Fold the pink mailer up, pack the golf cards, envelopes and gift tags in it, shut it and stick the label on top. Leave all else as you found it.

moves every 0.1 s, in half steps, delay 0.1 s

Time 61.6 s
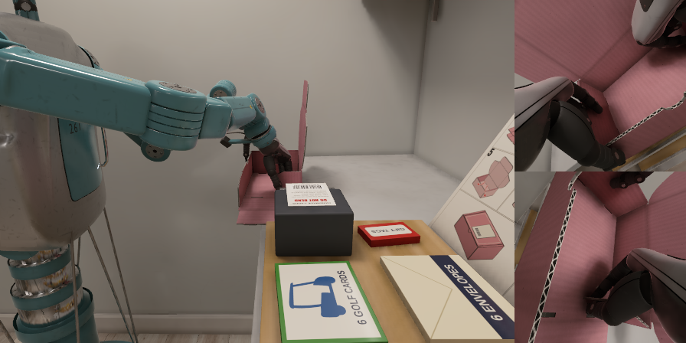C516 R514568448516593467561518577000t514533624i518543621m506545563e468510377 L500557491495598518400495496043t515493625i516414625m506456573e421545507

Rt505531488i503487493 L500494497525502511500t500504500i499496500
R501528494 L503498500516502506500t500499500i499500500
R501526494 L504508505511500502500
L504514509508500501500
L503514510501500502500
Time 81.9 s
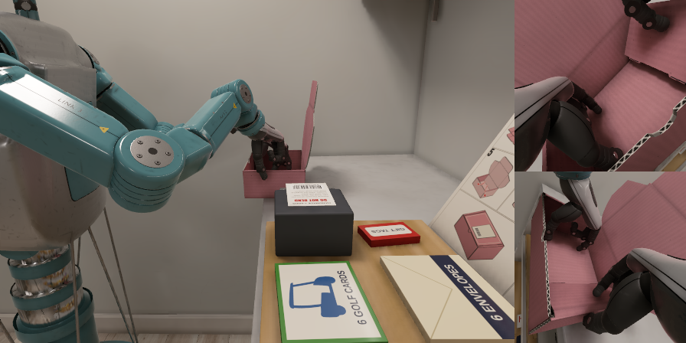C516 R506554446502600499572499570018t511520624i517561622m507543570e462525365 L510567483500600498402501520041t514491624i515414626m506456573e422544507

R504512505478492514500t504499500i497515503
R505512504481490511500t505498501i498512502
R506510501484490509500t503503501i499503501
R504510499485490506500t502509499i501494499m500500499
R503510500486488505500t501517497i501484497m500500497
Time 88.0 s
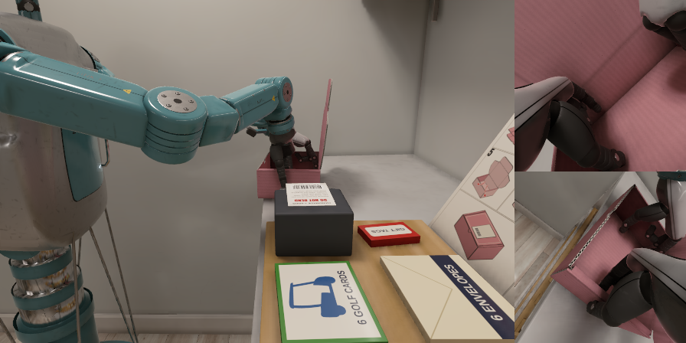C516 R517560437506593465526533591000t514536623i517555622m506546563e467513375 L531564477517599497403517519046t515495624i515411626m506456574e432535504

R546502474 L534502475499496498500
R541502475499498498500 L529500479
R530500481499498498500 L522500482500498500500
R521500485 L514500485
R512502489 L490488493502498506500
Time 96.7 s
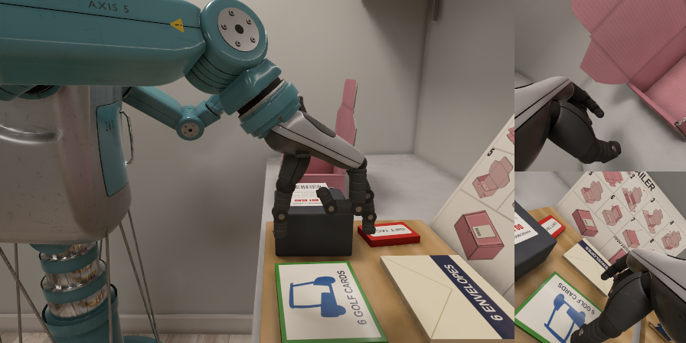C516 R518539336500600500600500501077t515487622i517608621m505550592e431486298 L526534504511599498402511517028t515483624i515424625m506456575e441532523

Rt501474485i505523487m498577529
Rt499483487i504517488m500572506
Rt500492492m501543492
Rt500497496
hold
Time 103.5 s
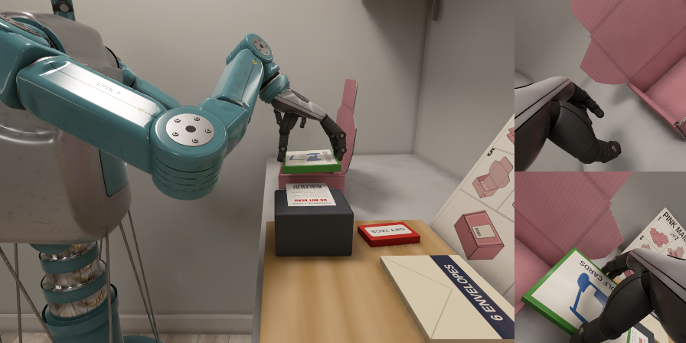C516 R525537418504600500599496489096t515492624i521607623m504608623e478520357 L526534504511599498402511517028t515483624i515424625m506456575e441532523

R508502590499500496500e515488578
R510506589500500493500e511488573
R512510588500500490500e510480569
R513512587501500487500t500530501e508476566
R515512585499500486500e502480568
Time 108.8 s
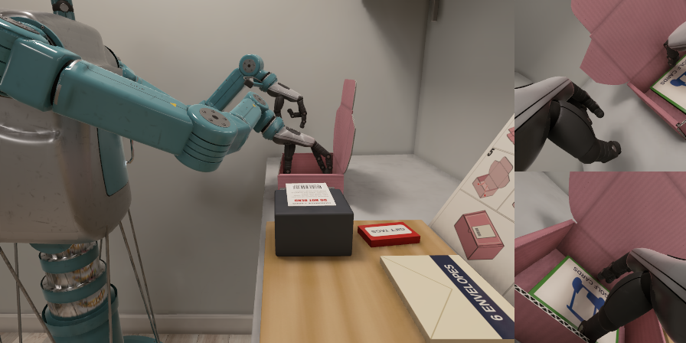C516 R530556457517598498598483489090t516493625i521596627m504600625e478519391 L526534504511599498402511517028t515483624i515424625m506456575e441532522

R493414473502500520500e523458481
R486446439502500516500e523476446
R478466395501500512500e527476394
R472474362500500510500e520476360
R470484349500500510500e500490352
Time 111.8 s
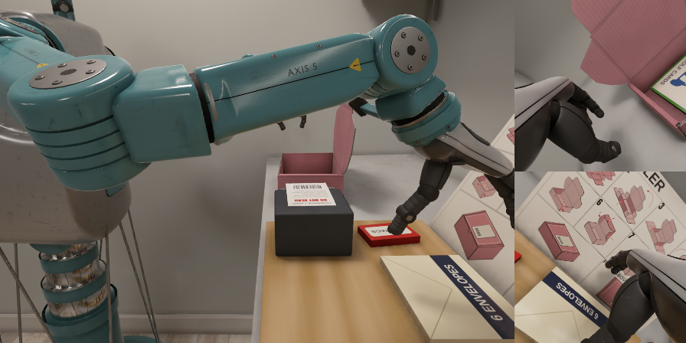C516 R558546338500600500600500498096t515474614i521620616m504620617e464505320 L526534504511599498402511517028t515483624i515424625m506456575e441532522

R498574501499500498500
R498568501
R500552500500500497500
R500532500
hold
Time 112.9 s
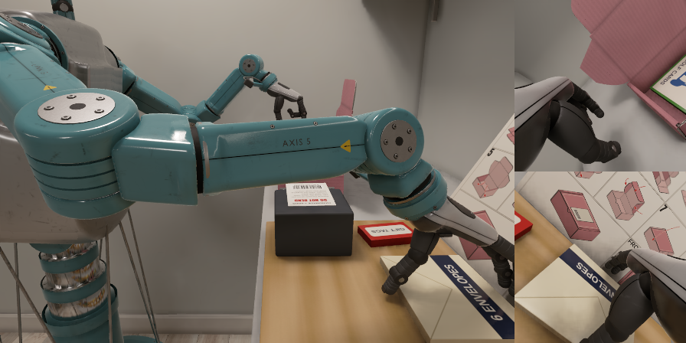C516 R558563338502600500600498498096t515474615i521618616m504620617e462511321 L526534504511599498402511517028t515483624i515424625m506456575e441532522

Rt500503501i500499500m500499500
Rt500509504i500496502m500497501
Rt500499500i500499501m500497503
Rt500503502i500501500m500500501
Rt501513505i500492503m500495502
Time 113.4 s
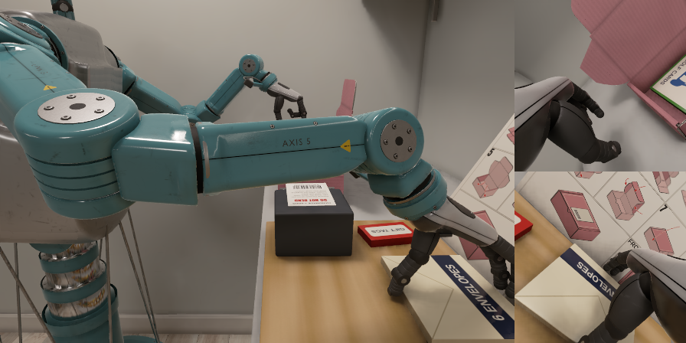C516 R558563338502600500600498498096t515480618i521614618m504616619e462511321 L526534504511599498402511517028t515483624i515424625m506456575e441532522

Rt501529507i499482505m500490502
Rt501529505i499481505m500489502
Rt500519503i499486504m500495501
Rt501527504i499481505m500492502
Rt501529503i500479505m500491502
Rt501532503i500477506m500489503
Rt501533503i499476506m500489503
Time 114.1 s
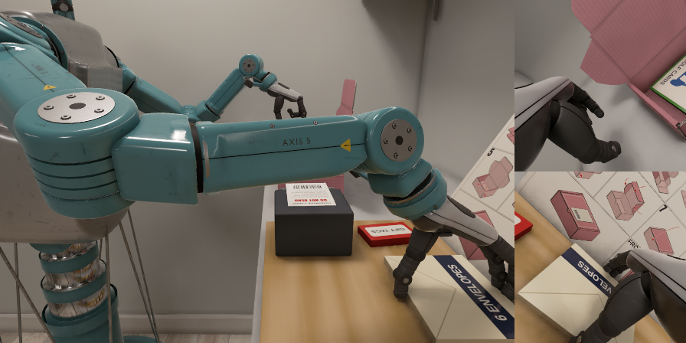C516 R558563338502600500600498498096t515489622i521611620m504611621e463511321 L526534504511599498402511517028t515483624i515424625m506456575e441532522

hold
hold
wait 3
R500490500
R502478499500500503500
R503464500
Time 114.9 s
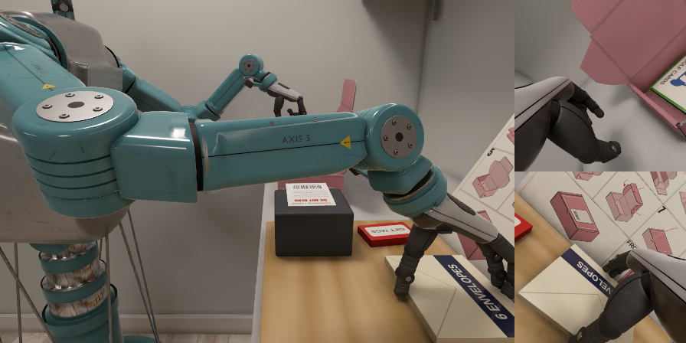C516 R558560338501600500600499498088t516501625i520600624m504608622e463510321 L526534504511599498402511517028t515483624i515424625m506456575e441532522

R500462500t501533499i500471503m500477503
R500458500t499478499i501510500m500498502
R500456500
R498470501
hold
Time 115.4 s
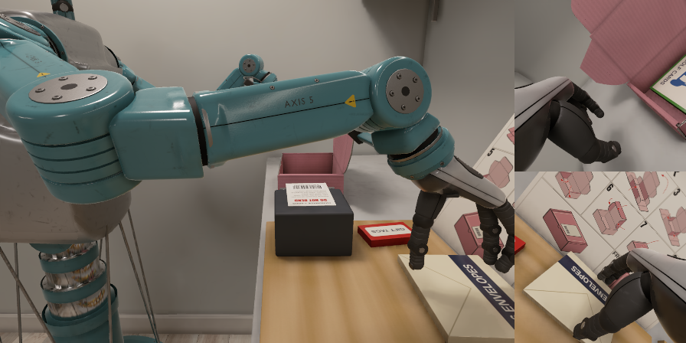C516 R558550338501600500600499498089t515496625i521599626m504600625e463507320 L526534504511599498402511517028t515483624i515424625m506456575e441532522

R500498500
hold
R500502500t500496499i500504499m500504500
R501504502500502500500t500495499i500505499m500505500
R501506502500504500500t500497499i500503499m500503500
R503508500500504500500t500494498i500506498m500506499
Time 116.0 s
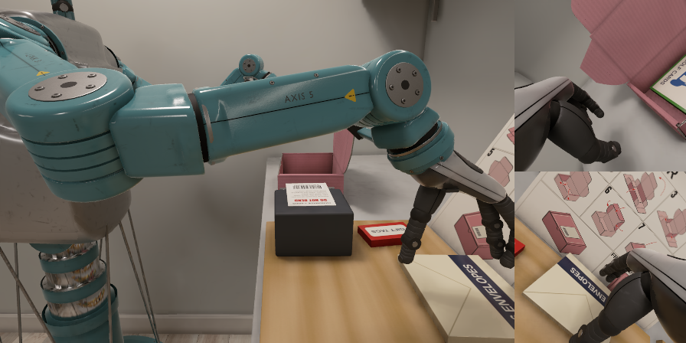C516 R558551338501600500600499496096t515490623i521604625m504604625e463507320 L526534504511599498402511517028t515483624i515424625m506456575e441532522

R503508500501504502500t500498500i500502500m500502500
R503510500t500494497i500506497m500506497
R501510502500502500500t501500500i500501500m500501500
R500512500t501495497i500506497m500506497
R500512500500504500500t500499499i500501499m500502499
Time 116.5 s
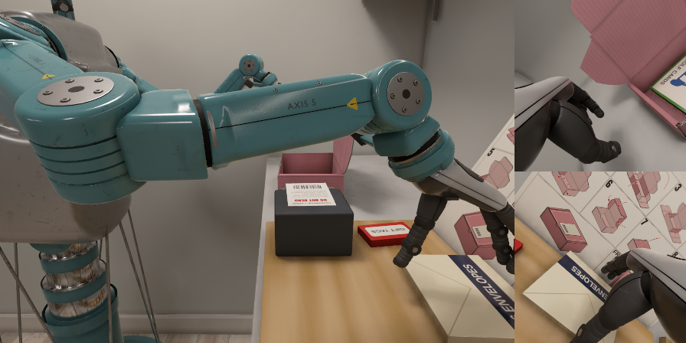C516 R559553338500600500600500494096t515484621i521610622m504610624e464508321 L526534504511599498402511517028t515483624i515424625m506456575e441532522

R501514502t500492496i500506496m500507496
R501514502498502501500t500501500i500499500m500499500
R502514499t500495497i500505497m500504497
R502516499500502500500t500499499i500501500m500501500
R500516500t500494497i500507496m500507496
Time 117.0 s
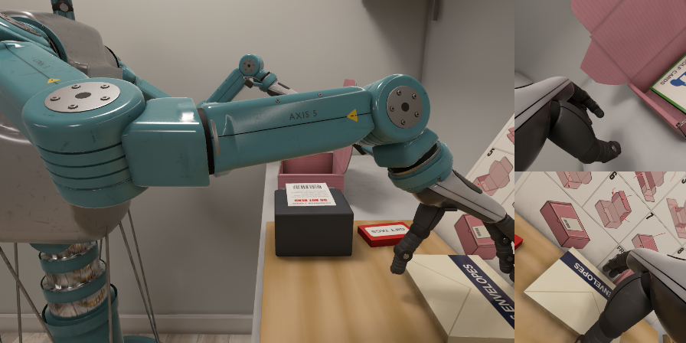C516 R559557338500600500600500492096t515479619i521614619m504615620e464510322 L526534504511599498402511517028t515483624i515424625m506456575e441532522

R500516500t500494496i500505496
R500520500m500504497
R500522500t498498498
R500522500t500500499
R500516500
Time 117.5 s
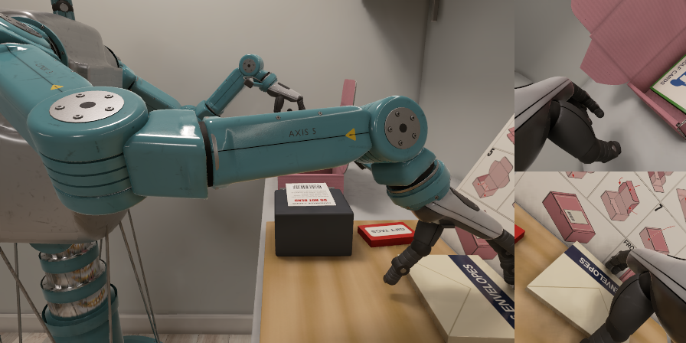C516 R559562338500600500600500491096t514474615i521619615m504621617e464512323 L526534504511599498402511517028t515483624i515424625m506456575e441532522

R498510501
hold
Rt500499500
Rm500498501
Rt500500501i500499501m500497501
Rt500503502i500497503m500495503
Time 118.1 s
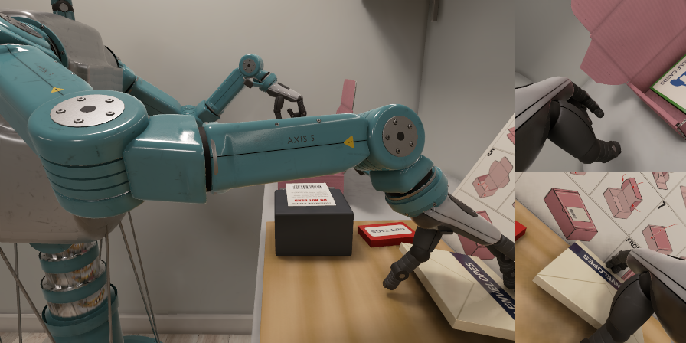C516 R559563339501600500600499491096t515474615i521620615m504622616e464512323 L526534504511599498402511517028t515483624i515424625m506456575e441532522

Rt500504502i500498501m500497501
Rt500513505i500492503m500494502
Rt501521507i500486505m500490503
Rt501522506i499485505m501489503
Rt501516504i499487505
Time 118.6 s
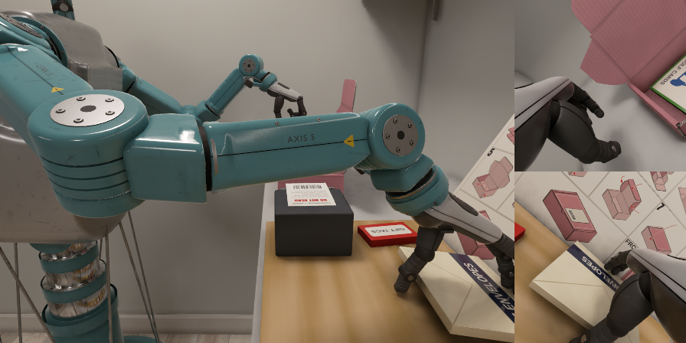C516 R559562339502600500600498491096t516496623i521612619m504616618e464512323 L526534504511599498402511517028t515483624i515424625m506456575e441532522

Rt500504501i500492503m501495502
Rt500508502i500489504m501493502
hold
Rt500511501i500485505m500489504
Rt499514501i500484505m500488504
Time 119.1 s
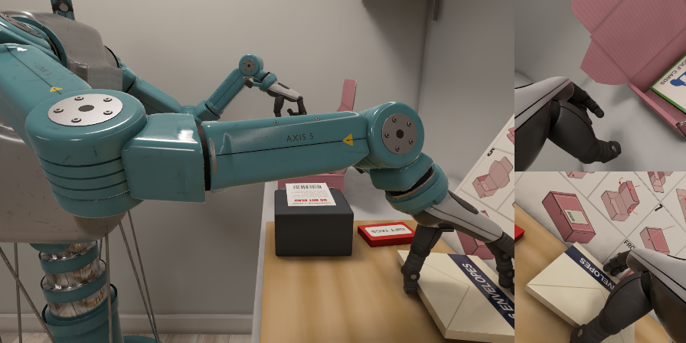C516 R559562339502600500600498491096t516497624i521611619m504616619e464512323 L526534504511599498402511517028t515483624i515424625m506456575e441532522

Ri500484505
Rt500515501i500485505m501487503
Rt500516501
Rt500522503i500477508m501479506
Rt500525503m500478505
Rt500526503
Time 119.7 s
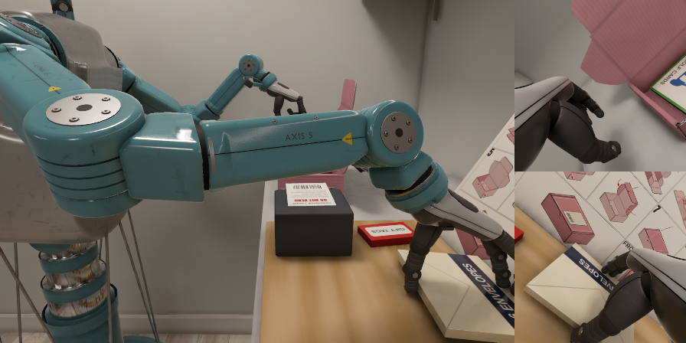C516 R560561339503600501600497491096t516497625i521607624m504614623e464512322 L525534504511599498402511517028t515483624i515424625m506456575e441532522

Rt500527502
R494518499
hold
R489518498i500483504
R482516498t500525502
R476516500
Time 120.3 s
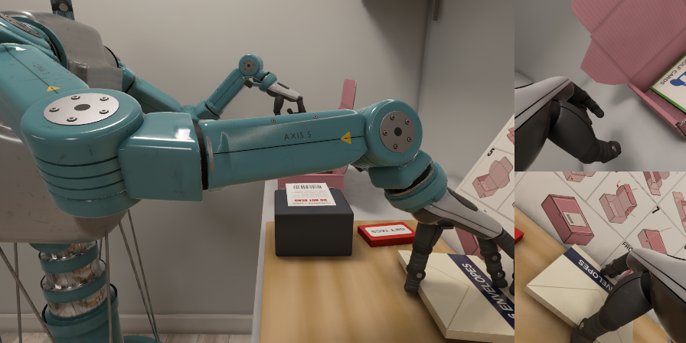C516 R559561339504600501600496492096t516499626i521605624m503614623e463512321 L526534504511599498402511517028t515483624i515424625m506456575e441532522

R473516500t499520502i500485504m501484503
R470516499t499508501i500494502m501491502
R469516498t499498500i500501500m500499500
R472514498t499497499m500500499
R477512499t499498499m500498500
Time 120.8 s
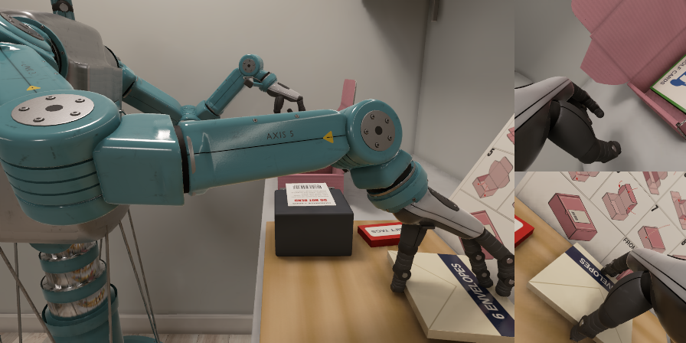C516 R553561339503600500600497492096t517500626i521609623m503619622e458511317 L525534504511599498402511517028t515483624i515424625m506456575e441532522

R484506499t500498500i500498501m500498501
R492496499m500497501
R497490500t500494498i500503497m500502497
R503484500t499490497i500501499m501496500
R506486501t499489496i500505497m501501498
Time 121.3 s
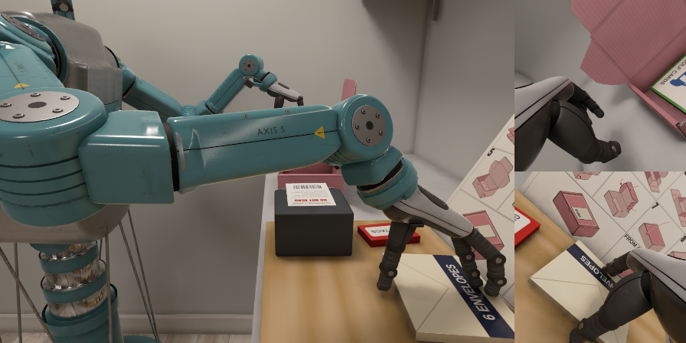C516 R551559339500600500600500491096t516493624i521608623m503618620e458510316 L526534504511599498402511517028t515483624i515424625m506456575e441532522

R507492500t499490496m501497501
R507498500m500500499
R507500500t499495498i501504498
R509502499t500494497i501511494m500505496
R510502500t502490495i500510493m500508494
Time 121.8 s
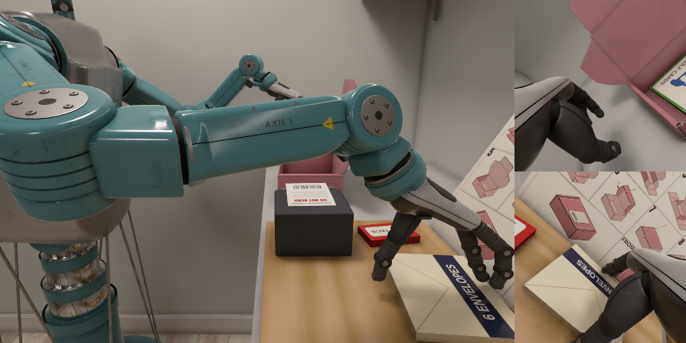C516 R553558339500600500600500491096t515483620i521610623m504617619e460510318 L526534504511599498402511517028t515483624i515424625m506456575e441532522

R507500500t502492495i500509493m500505496
Rt500495497i500504496m500501500
Rt498499498i500502498m500498501
Rm500498501
hold
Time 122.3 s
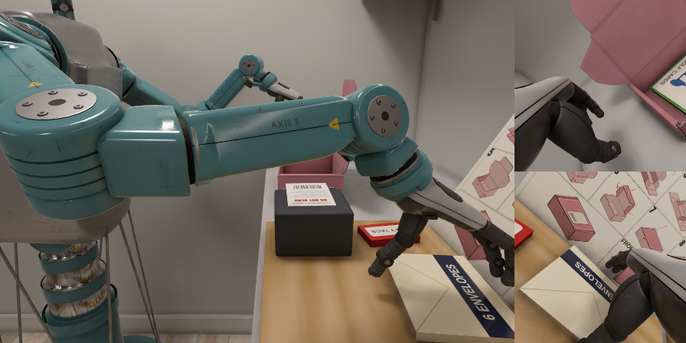C516 R554558339500600500600500491096t515474615i521620615m504621616e460510319 L526534504511599498402511517028t515483624i515424625m506456575e441532522

R503502500
R510502500500504500500
R516502501500508500500
R514504499
R510510500500504500500
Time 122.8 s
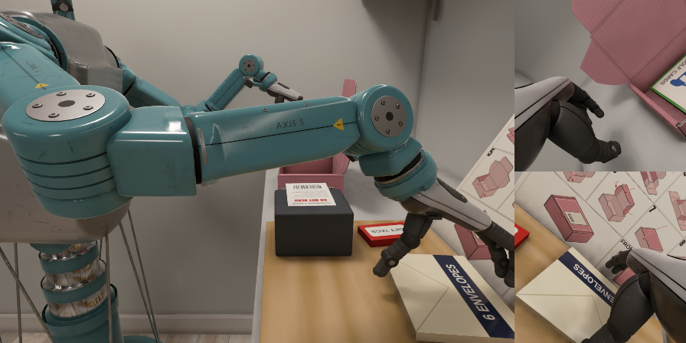C516 R557559339500600500599500488096t515474615i521620615m504621616e463511321 L526534504511599498402511517028t515483624i515424625m506456575e441532522

R504514499
R500518500
R500518500
R500516500
R500510500
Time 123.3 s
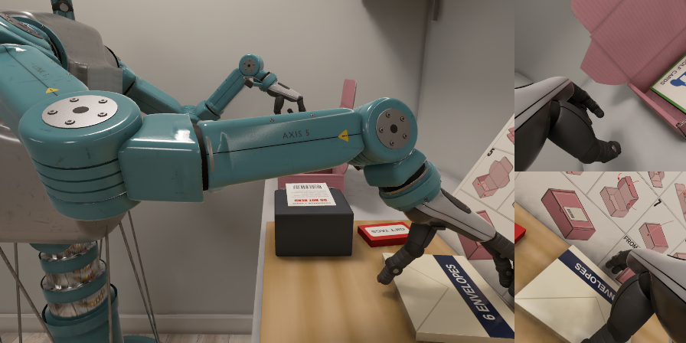C516 R557562339500600500599500487096t515474615i521620615m504621616e463513322 L526534504511599498402511517028t515483624i515424625m506456575e441532522

hold
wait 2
Rt501500501i500499501m500499501
Rt501502502i500497502m500497502
Rt500504502m500499500
Rt500500499i500499501m500500501
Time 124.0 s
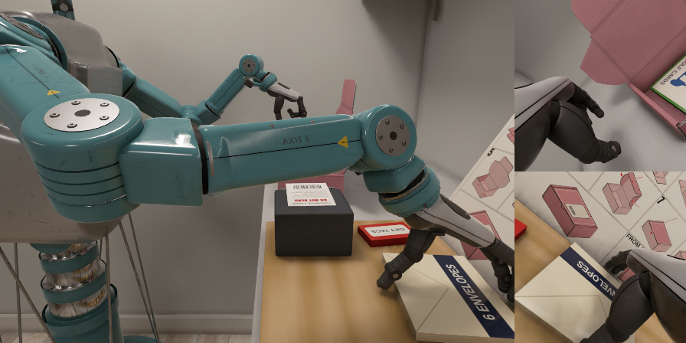C516 R557563339500600500599500487096t515475616i521618617m504619617e463513322 L526534504511599498402511517028t515483624i515424625m506456575e441532522

Rt500502501i500498501m500499501
Rt500508504i500493503m500496502
Rt500500501i500497502m500497502
Rt500502501i500501499m500499500
Rt500508503i500496502m500497501
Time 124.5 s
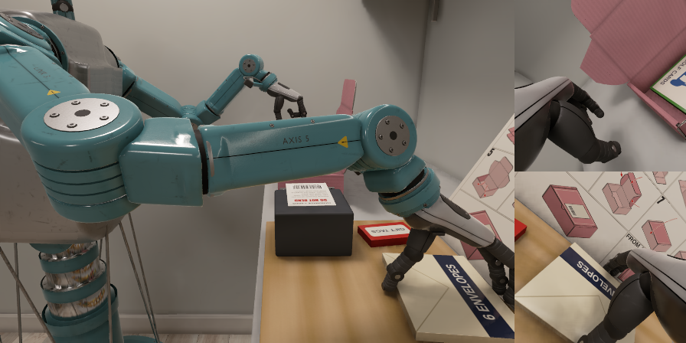C516 R557563339500600500599500487096t515480618i521614619m504616619e463513322 L526534504511599498402511517028t515483624i515424625m506456575e441532522

Rt500520506i500487504m500493502
Rt500496498i500501500m500499501
Rt500503501i500499500m500501500
Rt500514503i500492502m500497500
Rt501525505i500485504m500492501
Ri499485504
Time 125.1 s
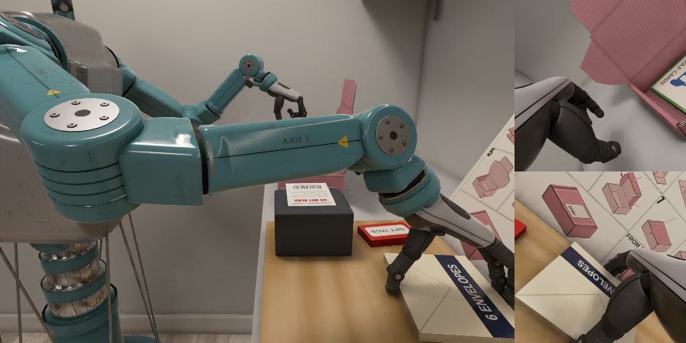C516 R557563339500600500599500487096t515487621i521611620m504611620e463513322 L526534504511599498402511517028t515483624i515424625m506456575e441532522

Rt501523504i499483505m500492502
hold
Rm500493502
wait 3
R500488500
R500474500
R500462500
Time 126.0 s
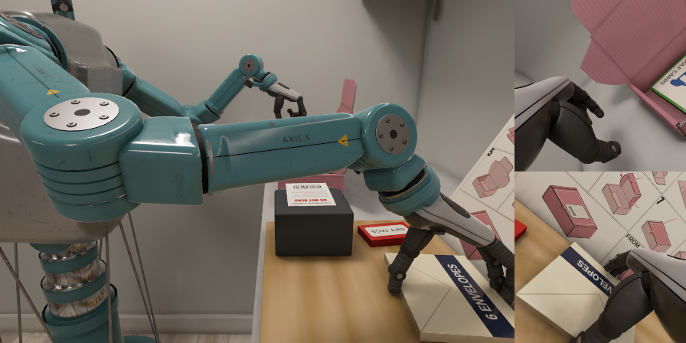C516 R557562339500600500599500487096t515488622i521610621m504611621e463512322 L526534504511599498402511517028t515483624i515424625m506456575e441532522

R500458500
R500456500t500522503i500483505
R501452502e503476493
R498442504
R495434506
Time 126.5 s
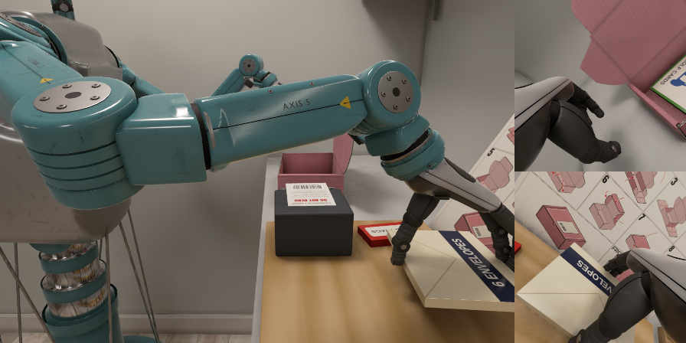C516 R557550339500600500599500487096t516489622i521611621m504611621e464507320 L526534504511599498402511517028t515483624i515424625m506456575e441532522

R491436514i499481505m500491502
R488448521
R479470530
R470488541
R457498556500500500500t499519502i499480505
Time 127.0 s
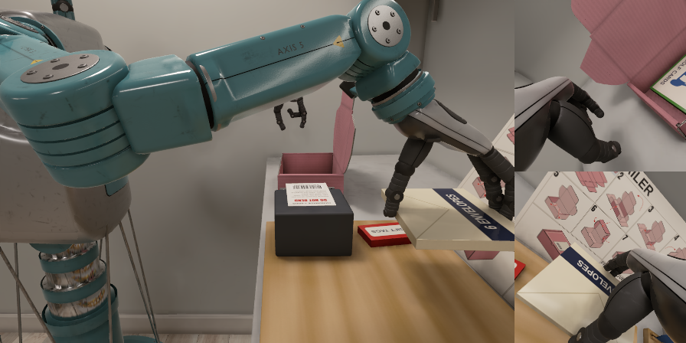C516 R553537344500600500599500487096t516489623i521612621m504612621e463504319 L526534504511599498402511517028t515483624i515424625m506456575e441532522

R443498571
R432498584499498498500
R429500593
R429502603e509510513
R430500607500500500500e522512526
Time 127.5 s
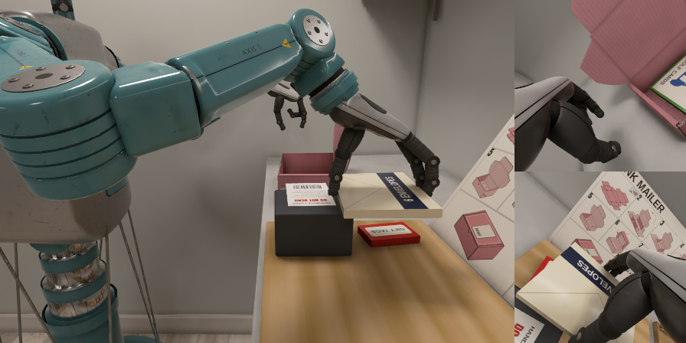C516 R537537365502600499599498488096t516489623i521612621m504612621e462506319 L526534504511599498402511517028t515483624i515424625m506456575e441532522

R437498607500498497500e531518539
R446500606e539524554
R462500601e544520564
R477498595499500498500e544516572
R491500590e541512574
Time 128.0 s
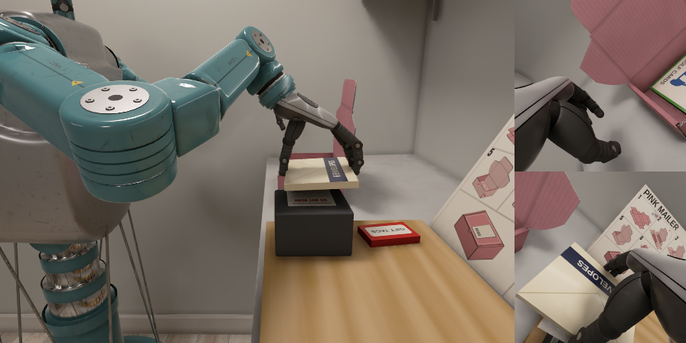C516 R523536396504600499599496488096t516489623i521612621m504612621e472511333 L526534504511599498402511517028t515483624i515424625m506456575e441532522

R501502583500500497500t498518502i500479505m501490502e535510573
R507502581e531508571
R506504580499498496500e527506572
R507504581500498493500e523504572
R507504581500500493500e518502573
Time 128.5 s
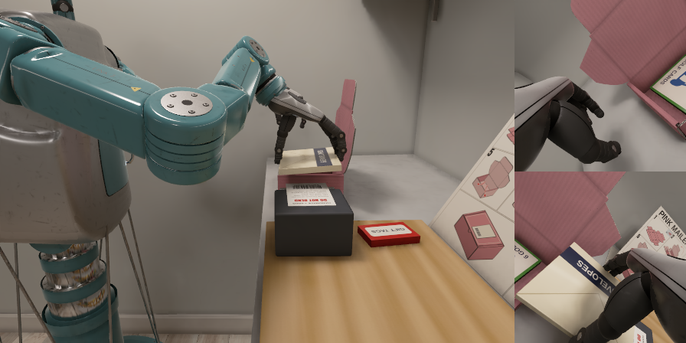C516 R524537415507600499599493489096t515489623i522611621m505612621e480513352 L526534504511599498402511517028t515483624i515424625m506456575e441532522

R507506579500500493500e514500574
R507506579500500493500e510500572
R510508579500500493500e508498573
R511508581500500493500
R513508579501500492500
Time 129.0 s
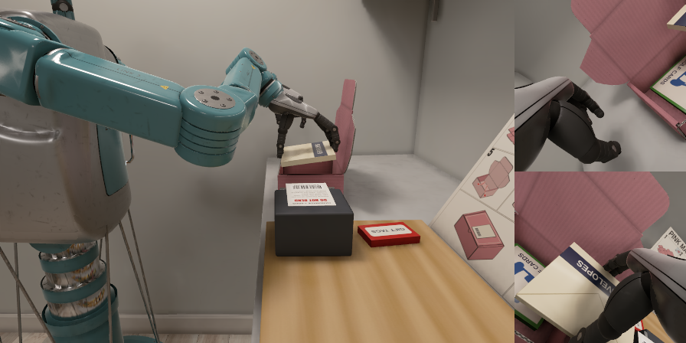C516 R527539439513599498598486488096t515489623i522611621m505612621e483513373 L526534504511599498402511517028t515483624i515424625m506456575e441532522

R515510578500498490500
R516512577499498491500
R517510572499500491500
R513504545
R504500516
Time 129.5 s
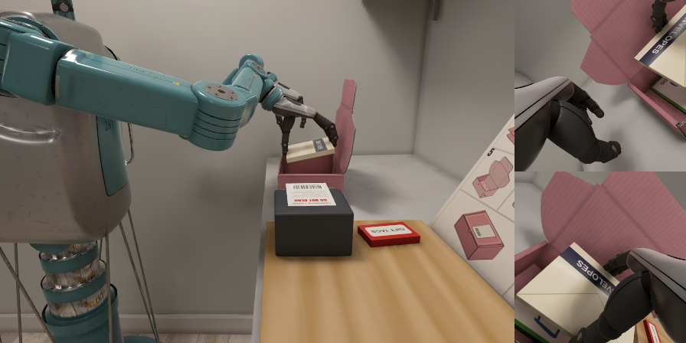C516 R531542456520598497597480489096t515489623i522611621m505612621e481511390 L526534504511599498402511517028t515483624i515424625m506456575e441532522

Rt500518502i499479505
hold
R500502500502500499500
hold
hold
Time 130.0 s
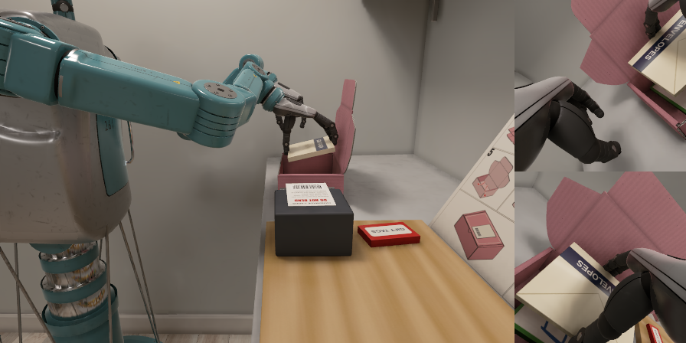C516 R531542457521598498597479489096t515489623i522611621m505611621e481512390 L526534504511599498402511517028t515483624i515424625m506456575e441532522

R499518498
R497538500e496512495
R497550500
R500554500
R500554500
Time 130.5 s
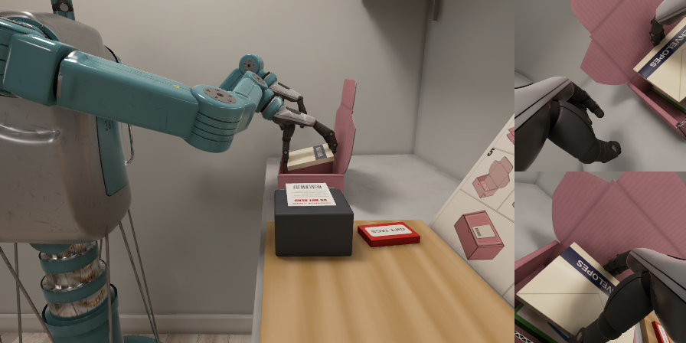C516 R531551457521598498597479488096t515489623i522611621m505611622e479515390 L526534504511599498402511517028t515483624i515424625m506456575e441532522

R500548500t500517502i498478505
R500540500
R500530500t500511502i499484504m500493501
R500516500t499504501i500495502m500498501
Rt499500500i501501500m500501500
